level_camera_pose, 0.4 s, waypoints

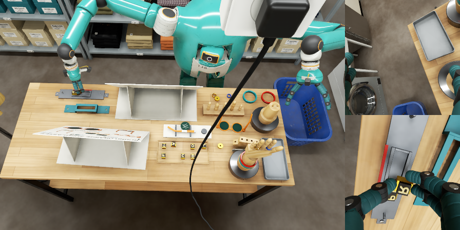R -457 1122 709, 0 98 -19, 30 -19 -93, 15, tips 0 -17 145, 12 12 145, -12 19 147. L 560 896 503, 16 76 -63, -82 46 35, 126, tips 0 75 145, 12 -74 147, -12 -74 147. Base. Camera 2066, 1 89 45, 100 -1 0
R386781427500598481530481407015t500500500i500500500m500500500 L640724376516576437418546535126t500500500i500500500m500500500 B500500500

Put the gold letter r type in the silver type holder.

R386785429501598481529481406000t500504499m500493498
